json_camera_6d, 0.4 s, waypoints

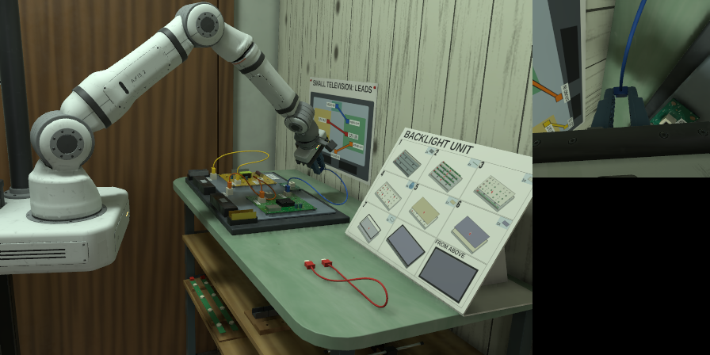R 162 -31 1517, 32 60 74, -55 75 -37, 17. Base. Camera 426, 2 -97 -24
{"arm": {"position": [0.162, -0.031, 1.517], "rotation": [0.773, 0.286, -0.566, -0.549, 0.748, -0.372], "gripper": 0.017}, "base": [0.000, 0.000, 0.000]}

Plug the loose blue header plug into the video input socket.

{"arm": {"position": [0.135, -0.052, 1.518], "rotation": [0.861, -0.270, -0.430, -0.097, 0.744, -0.661], "gripper": 0.000}, "base": [0.000, 0.000, 0.000]}
